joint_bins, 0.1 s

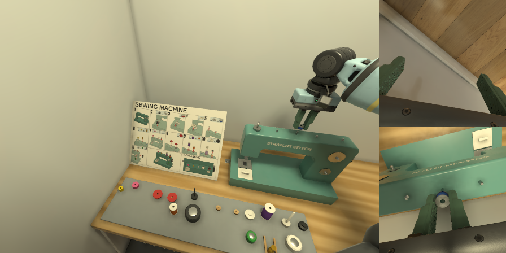R joints 107 68 -78 82 88 -101 41, 492 -508 1058, 0 0 -100, 46 89 0, 19. L joints 3 8 0 32 2 -15 90, 46 355 372, 3 12 -99, -100 1 -3, 110. Torso joints 466. Base. Head -15 38. Camera 158 -23 1398, 76 -21 -61, -26 -96 0

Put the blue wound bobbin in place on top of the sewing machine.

126 129 128 129 128 130 129 34 128 128 128 128 128 128 128 255 128 128 128 128 128 128
